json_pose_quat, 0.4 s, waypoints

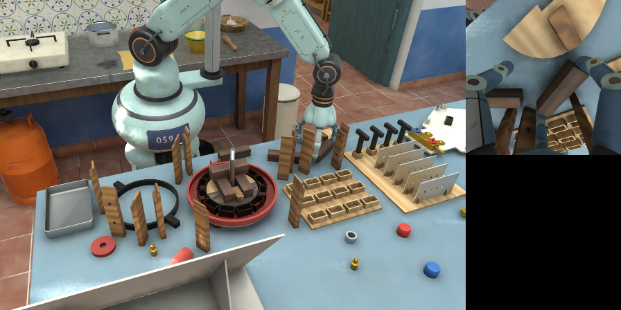R 343 398 35, 0 0 -100, 87 50 0, 103, tips 0 -56 148, 56 26 147, -55 26 147. Base. Camera 1129 -180 687, -75 29 -59, 36 93 1
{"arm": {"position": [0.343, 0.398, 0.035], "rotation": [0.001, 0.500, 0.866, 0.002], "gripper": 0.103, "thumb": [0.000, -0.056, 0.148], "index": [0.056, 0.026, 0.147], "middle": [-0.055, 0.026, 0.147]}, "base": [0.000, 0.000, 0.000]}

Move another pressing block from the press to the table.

{"arm": {"position": [0.342, 0.397, 0.026], "rotation": [0.002, 0.498, 0.867, 0.012], "gripper": 0.088, "thumb": [0.000, -0.057, 0.148], "index": [0.040, 0.023, 0.147], "middle": [-0.039, 0.023, 0.147]}}
